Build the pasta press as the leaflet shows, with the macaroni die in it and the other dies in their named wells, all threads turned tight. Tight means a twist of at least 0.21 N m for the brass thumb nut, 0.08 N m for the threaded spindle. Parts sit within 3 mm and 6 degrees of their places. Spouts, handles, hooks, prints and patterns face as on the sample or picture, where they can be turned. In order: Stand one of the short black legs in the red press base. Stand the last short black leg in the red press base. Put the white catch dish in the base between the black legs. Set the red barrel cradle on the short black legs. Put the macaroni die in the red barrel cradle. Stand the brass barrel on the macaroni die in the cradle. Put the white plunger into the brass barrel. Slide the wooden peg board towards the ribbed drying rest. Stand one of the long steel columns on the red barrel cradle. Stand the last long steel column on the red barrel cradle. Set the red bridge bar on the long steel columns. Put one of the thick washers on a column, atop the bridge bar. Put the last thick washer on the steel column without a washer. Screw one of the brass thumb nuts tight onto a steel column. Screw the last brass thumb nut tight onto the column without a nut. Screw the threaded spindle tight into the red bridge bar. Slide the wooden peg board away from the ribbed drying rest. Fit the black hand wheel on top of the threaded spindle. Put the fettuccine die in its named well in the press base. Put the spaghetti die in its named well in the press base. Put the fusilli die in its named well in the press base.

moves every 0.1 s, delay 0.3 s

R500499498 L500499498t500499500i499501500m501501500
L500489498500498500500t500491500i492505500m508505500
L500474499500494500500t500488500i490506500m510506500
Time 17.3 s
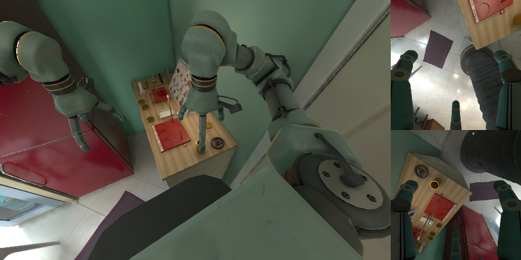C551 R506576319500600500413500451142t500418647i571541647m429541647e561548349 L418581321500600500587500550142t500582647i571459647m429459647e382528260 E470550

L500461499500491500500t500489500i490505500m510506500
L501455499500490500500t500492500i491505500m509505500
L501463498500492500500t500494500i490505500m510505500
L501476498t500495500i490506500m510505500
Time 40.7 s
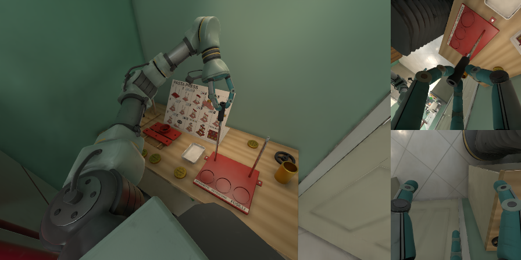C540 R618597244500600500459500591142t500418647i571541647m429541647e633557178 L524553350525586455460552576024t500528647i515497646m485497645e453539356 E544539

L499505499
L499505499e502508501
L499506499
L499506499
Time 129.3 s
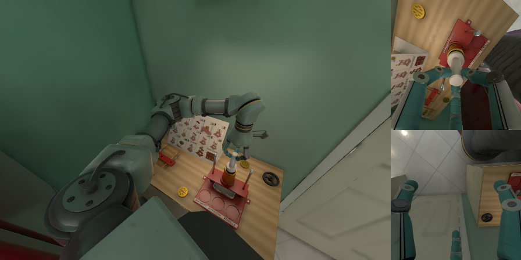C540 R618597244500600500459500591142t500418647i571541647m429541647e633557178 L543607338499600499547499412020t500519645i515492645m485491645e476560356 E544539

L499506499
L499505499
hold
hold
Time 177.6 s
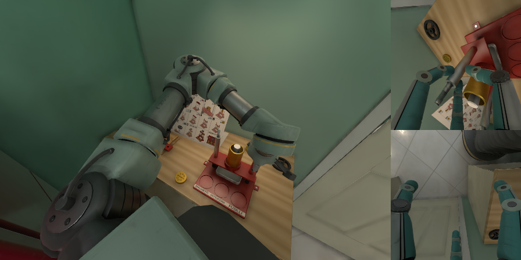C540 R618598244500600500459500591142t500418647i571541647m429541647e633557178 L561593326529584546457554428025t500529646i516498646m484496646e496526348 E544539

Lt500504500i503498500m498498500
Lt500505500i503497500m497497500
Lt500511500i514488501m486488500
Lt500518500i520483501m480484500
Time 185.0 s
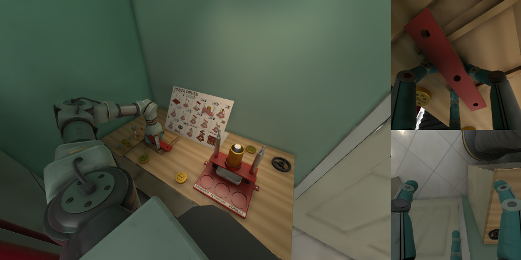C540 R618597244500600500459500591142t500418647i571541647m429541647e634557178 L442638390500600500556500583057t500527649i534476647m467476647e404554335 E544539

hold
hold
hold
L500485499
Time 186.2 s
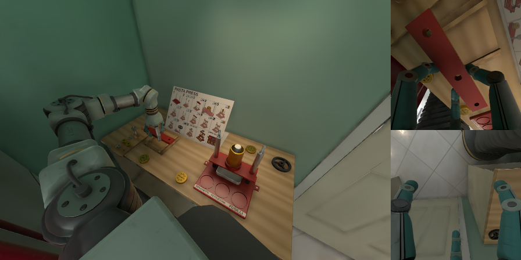C540 R618597244500600500459500591142t500418647i571541647m429541647e634557178 L448617386500600500556500583056t500529650i533479647m467479646e402552333 E544539

L544430475
L545430474
L547431473499499500500e537477524
L551436470e540470523
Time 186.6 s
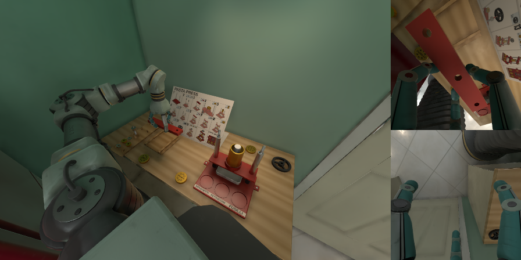C540 R618597244500600500459500591142t500418647i571541647m429541647e634557178 L462595379500600500555500583056t500529650i533479647m467479646e406550336 E544539

L556444468e544462521
L562456464500499500500e548464520
L567468462500499500500e554470520
L571480460
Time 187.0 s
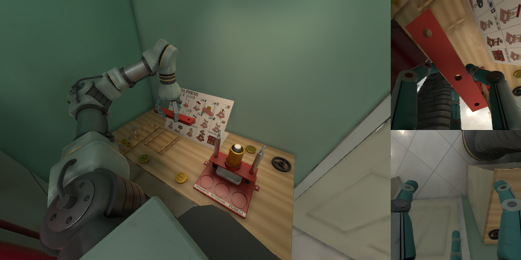C540 R618597244500600500459500591142t500418647i571541647m429541647e634557178 L477575371500600500555500584056t500529650i533479647m467479646e416544343 E544539

L573489459
L574495458
L574497458500499499500
L574498458
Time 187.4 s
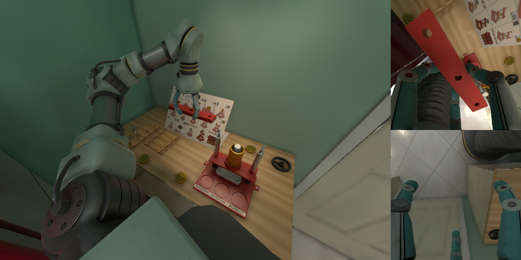C540 R618597244500600500459500591142t500418647i571541647m429541647e634557178 L499565359500600500554500584056t500529650i533479647m467479646e432533350 E544539

L573499458499499499500
L569503460
L562509464
L543519475500499499500
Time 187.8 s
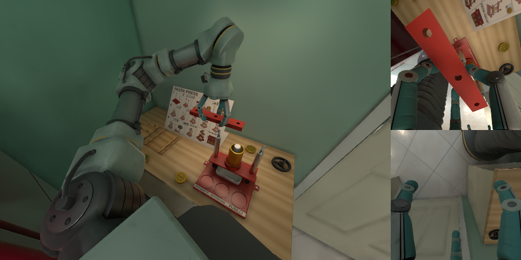C540 R618597244500600500459500591142t500418647i571541647m429541647e633557178 L522564347500600500554500584056t500529650i533479647m467479646e454531355 E544539

L523526486
L507521494
L500512498
hold
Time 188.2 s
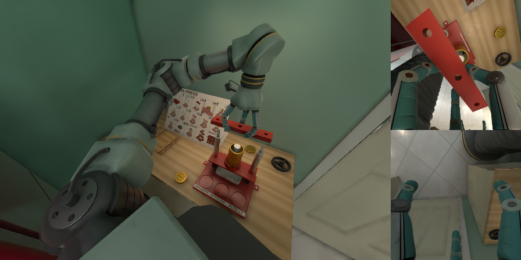C540 R618597244500600500459500591142t500418647i571541647m429541647e633557178 L541568337500600500553500585056t500529650i533479647m467479646e476532355 E544539

hold
hold
hold
hold
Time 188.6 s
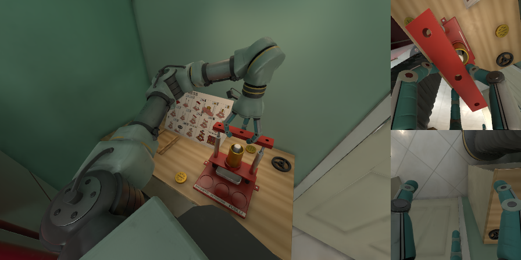C540 R618597244500600500459500591142t500418647i571541647m429541647e633557178 L542573336500600500553500585056t500529650i533479647m467479646e478537355 E544539

hold
L497498500
hold
hold
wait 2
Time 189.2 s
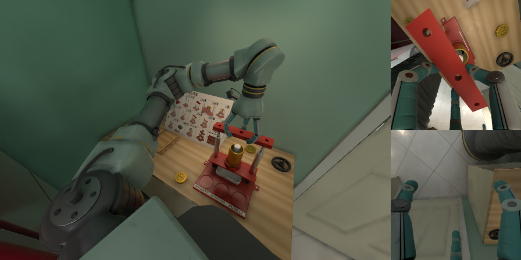C540 R618597244500600500459500591142t500418647i571541647m429541647e633557178 L542573336500600500553500585056t500529650i533479647m467479646e478537355 E544539

L500500502502501500500
L501500503504501500500
L501500503504501500500
hold
hold
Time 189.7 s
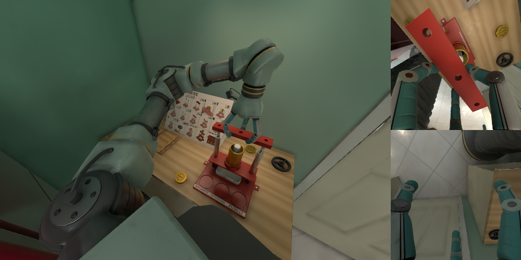C540 R618597244500600500459500591142t500418647i571541647m429541647e633557178 L542574336500600500553499585056t500529650i533479647m467479646e477537355 E544539

hold
L499498499501500500500
L500499499
L500500499501500499500
L500502499501500499500
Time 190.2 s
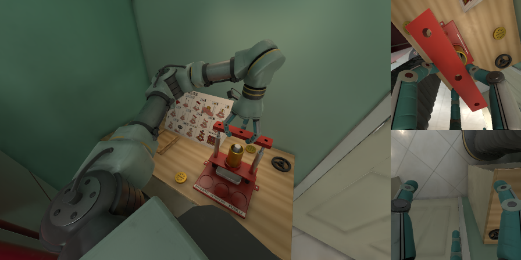C540 R618597244500600500459500591142t500418647i571541647m429541647e633557178 L542574337500600503553497584056t500529650i533479647m467479646e478536355 E544539

L499504500
L499505500
L499505500
L499505499
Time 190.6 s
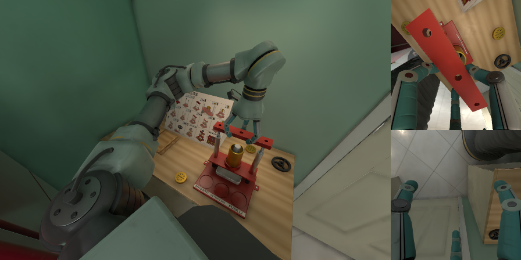C540 R618597244500600500459500591142t500418647i571541647m429541647e633557178 L542575337501600504553496584056t500529650i533479647m467479646e478537355 E544539

L499505499
L499505499
L499505499
L498505499
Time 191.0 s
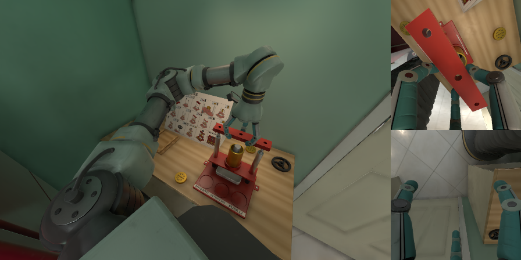C540 R618597244500600500459500591142t500418647i571541647m429541647e633557178 L542577337501600504553496584056t500529650i533479647m467479646e478538356 E544539

L498505499e502510501
L499505500e502510501
L499505500e501509501
L499505499e503506500
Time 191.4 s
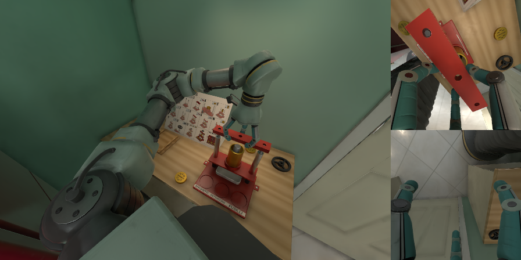C540 R618597244500600500459500591142t500418647i571541647m429541647e633557178 L542580337501600504553496584056t500529650i533479647m467479646e478540356 E544539

L499504499e502505500
L499502499e501502500
hold
hold
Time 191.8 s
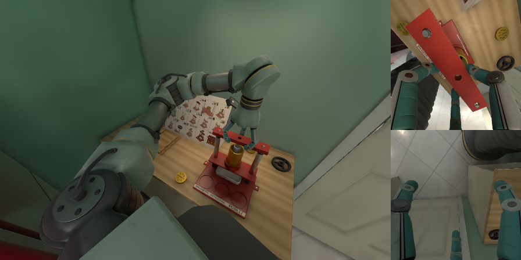C540 R618597244500600500459500591142t500418647i571541647m429541647e633557178 L542582337501600504553496584056t500529650i533479647m467479646e478543356 E544539

hold
L499501499
L499504499
L498507499
L498507499499500500500
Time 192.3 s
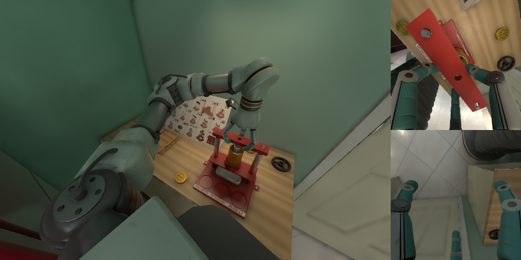C540 R618597244500600500459500591142t500418647i571541647m429541647e633557178 L542583337501600504553496584056t500529650i533479647m467479646e478544356 E544539

L498505499
hold
L499499499500500500500
hold
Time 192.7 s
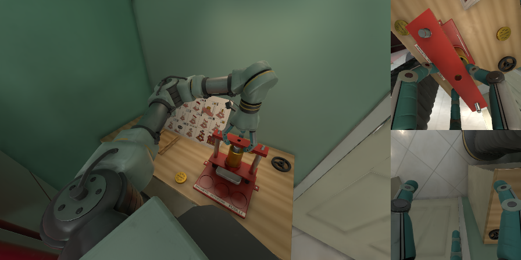C540 R618597244500600500459500591142t500418647i571541647m429541647e633557178 L542585337501600504553496584056t500529650i533479647m467479646e478545356 E544539

hold
L499499500t500489497i500501500m500501500
Lt500501500i499500500m500500501
Lt500502500i501500500m499500500
Lt500503500i503500500m498500500
Lt500503500i504500500m496499500
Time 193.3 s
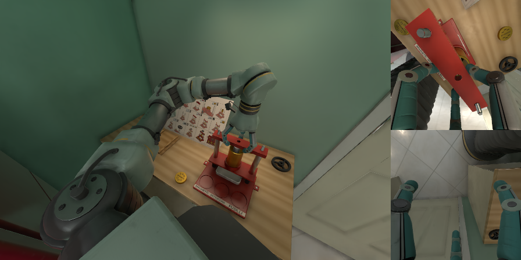C540 R618597244500600500459500591142t500418647i571541647m429541647e633557178 L542586337501600504553496584056t500529650i533478647m467479646e478546356 E544539

Lt500509498i508498500m492497500
Lt500520496i514494500m485493500
Lt500515497m489495500
Lt500508498i506498500m495498500
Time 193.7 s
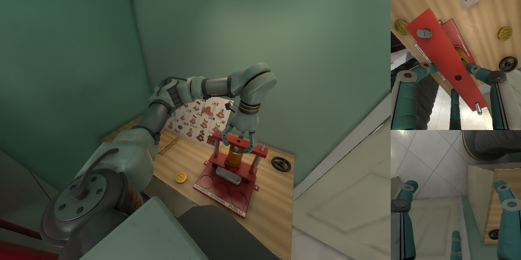C540 R618597244500600500459500591142t500418647i571541647m429541647e633557178 L542586337501600504553496584061t500532650i535477647m465477647e478546357 E544539

L499499499t500500499i500501499m501501499
Li496503500m504503500
Lt500499500i495504500m505504500
Li495503500m505503500
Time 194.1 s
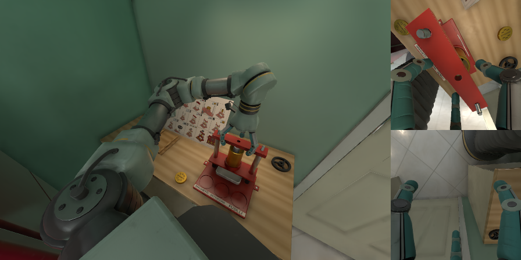C540 R618597244500600500459500591142t500418647i571541647m429541647e633557178 L542586337501600504553497584089t500549647i547472647m453472647e478546356 E544539

hold
hold
hold
L499492499
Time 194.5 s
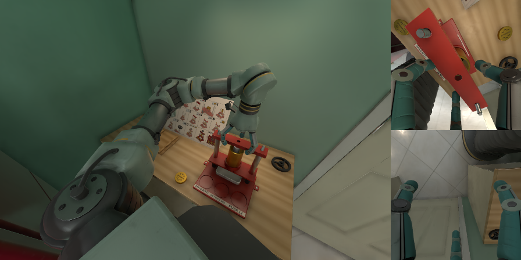C540 R618597244500600500459500591142t500418647i571541647m429541647e633557178 L542586337501600504553496584080t500548647i542476647m458476647e478546356 E544539

L499480499
L499469498
L498463498
L498469498
L498479499
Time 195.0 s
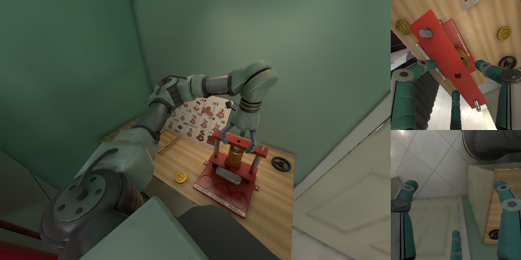C540 R618597244500600500459500591142t500418647i571541647m429541647e633557178 L542583337501600504553496584079t500547647i541476647m459476646e478545356 E544539

L499490499
hold
hold
hold
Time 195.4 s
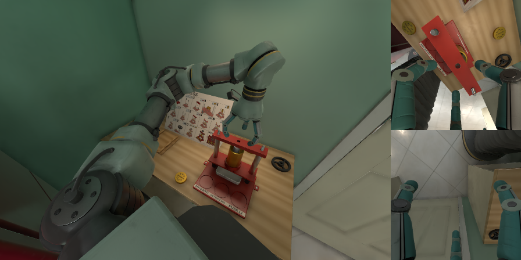C540 R618597244500600500459500591142t500418647i571541647m429541647e633557178 L542574337501600504553496584079t500547647i541476647m459476646e478538356 E544539

Lt500501500i501499500m499499500
Lt500510502i509495502m491495502
Lt500520502i520489502m480489502
Lt500530500i526485500m474485500
Lt500522499i522487498m478487498
Lt500514498
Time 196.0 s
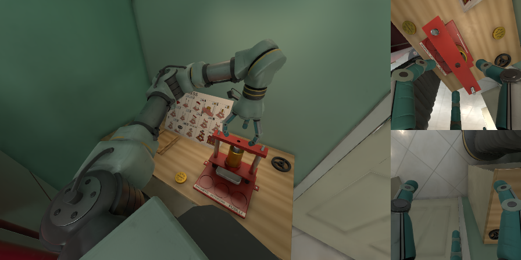C540 R618597244500600500459500591142t500418647i571541647m429541647e633557178 L542574337501600504553496584089t500553648i545474648m455474648e478537355 E544539

Lt500507498
Lt500504499
hold
hold
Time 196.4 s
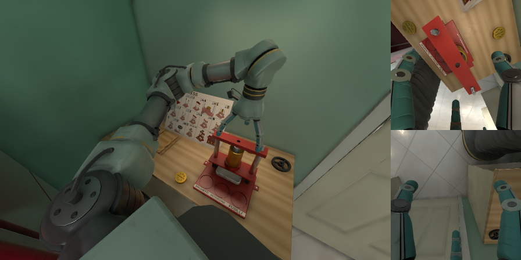C540 R618597244500600500459500591142t500418647i571541647m429541647e633557178 L542574337501600504553496584142t500579648i570459647m430459647e478537355 E544539

B500500505
B500500519
B500500536
B500500544
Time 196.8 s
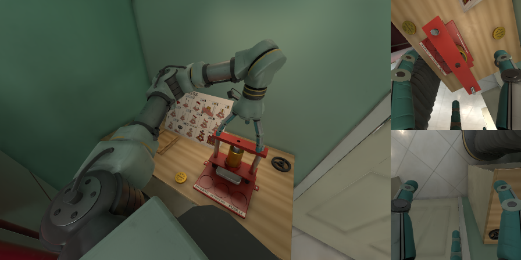C540 R618597244500600500459500591142t500418647i571541647m429541647e633557178 L542574337501600504553496584142t500582647i571459647m429459647e479537355 E544539

B500500539
B500500523
hold
hold
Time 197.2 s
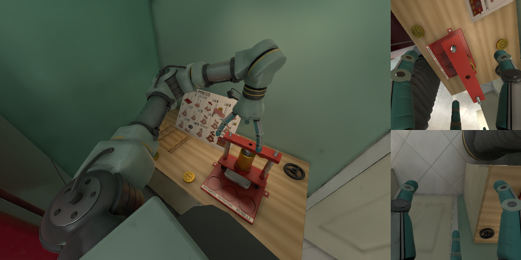C540 R618597244500600500459500591142t500418647i571541647m429541647e632557176 L542574337501600504553497585142t500582647i571459647m429459647e480537356 E544539

hold
hold
hold
L496499502500499500500t500499500i500501500m501501500
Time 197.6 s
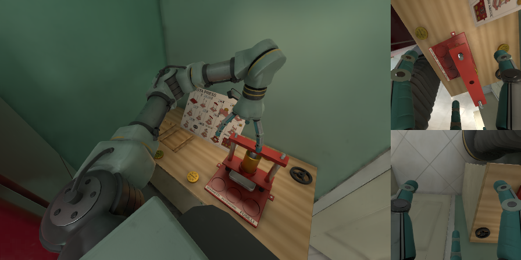C540 R618597244500600500459500591142t500418647i571541647m429541647e633557178 L542574337501600504553496584142t500582647i571459647m429459647e478537355 E544539

L485501508500495500500t500490500i492505500m508505500
L470504517500489499500t500488500i490506500m510506500
L452507529500482499500t500489500i491505500m510506500
L437510538499476499500t500492499i492505499m509506499
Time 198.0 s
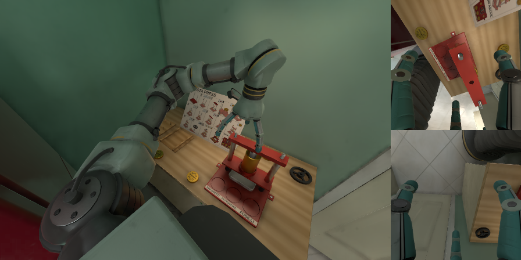C540 R618597244500600500459500591142t500418647i571541647m429541647e633557178 L542574337501600504553497585142t500582647i570459647m430459647e478537355 E544539

L428511544499473499500t500494500i491505500m510506500
L424512545499471499500t500495500i491505500m510506500
L423512546499471499500t500494500i490505500m511506500
L423512546500471500500t500493500i491505500m511506500
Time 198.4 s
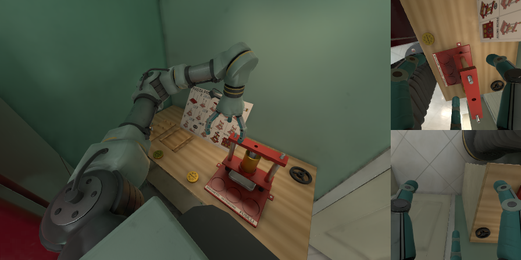C540 R618597244500600500459500591142t500418647i571541647m429541647e633557178 L527577346501600503535497593117t500567647i558467647m443467647e464539357 E544539

L423512546500471500500t500492500i491505500m510506500
L424511546500471500500t500492500i491506500m511506497
L424512546499470500500t500492500i490506497m510506493
L423512546499470500500t500492500i490506493m510506489
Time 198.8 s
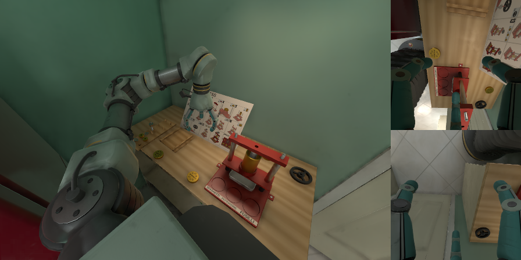C540 R618597244500600500459500591142t500418647i571541647m429541647e633557178 L504581361501600503504497600094t500560647i547473647m456474647e439544354 E544539

L423512546500471500500t500491500i490506489m510506489
L423511546500471500500t500489495i490506488m504502494
L424511546500471500500t500488492i492504492m504502496
L424511545500471500500t500488489i496502496
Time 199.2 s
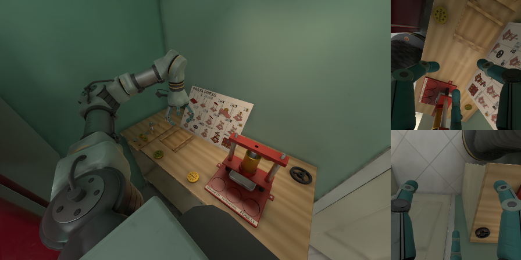C540 R618597244500600500459500591142t500418647i571541647m429541647e634557178 L480585376501600501472499596068t500550647i535480643m469482638e421547346 E544539

L424512545500471500500t500488490i498501499m503501499
L424512545500470501500t500491497i495503497m505503497
L425512545500466501500t500503502i499501500m501501500
L427514543500462501500t500502499
